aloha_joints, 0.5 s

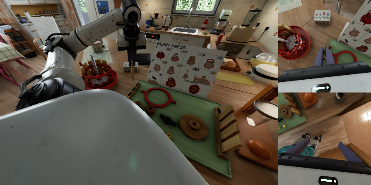R joints -12 130 47 106 138 -102 43, 330 -280 347, 0 0 -100, 0 -100 0, 128. L joints 116 92 -92 116 -103 111 85, 356 534 202, 15 34 -93, 92 -39 1, 11. Torso joints 398. Base. Head 58 44. Camera 114 70 471, 38 61 -69, 85 -53 0
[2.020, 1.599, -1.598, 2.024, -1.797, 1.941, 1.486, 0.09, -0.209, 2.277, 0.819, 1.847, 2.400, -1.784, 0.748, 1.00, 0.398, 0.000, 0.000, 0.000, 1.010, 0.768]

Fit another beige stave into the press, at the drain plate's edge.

[1.862, 1.731, -1.334, 1.905, -1.857, 2.012, 1.291, 0.00, -0.211, 2.273, 0.817, 1.858, 2.395, -1.777, 0.752, 1.00, 0.401, 0.000, 0.000, 0.000, 1.008, 0.768]
